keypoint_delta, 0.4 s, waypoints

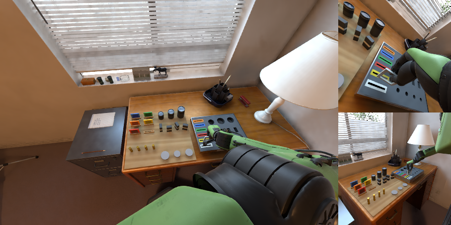R 254 684 340, 11 99 2, 2 -3 100, 0, tips 15 39 124, 23 54 126, 7 54 125, -10 43 56. Base. Head -28 52. Camera 812, 0 79 62, 100 0 0

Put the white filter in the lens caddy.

R498503494500500498498501498t502520492i498490496m499491495r500500500 E501500
